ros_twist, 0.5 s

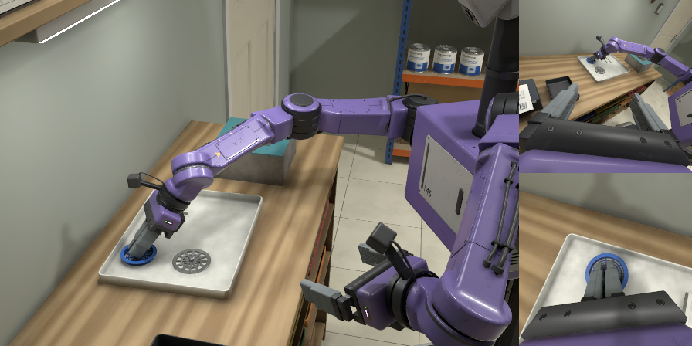R 765 -103 26, 61 4 -79, 6 -100 0, 8. L 497 349 273, 31 -88 -37, -92 -38 13, 94. Base. Camera 749 937 793, -20 -84 -50, -97 23 0

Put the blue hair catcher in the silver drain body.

right_twist: {linear: {x: -0.013, y: -0.013, z: 0.138}, angular: {x: 0.00, y: 0.00, z: -0.07}}
right_gripper: {position: 0.000}
left_twist: {linear: {x: 0.000, y: 0.000, z: 0.000}, angular: {x: 0.00, y: 0.00, z: 0.00}}
left_gripper: {position: 0.094}
cmd_vel: {linear: {x: 0.000, y: 0.000}, angular: {z: 0.000}}
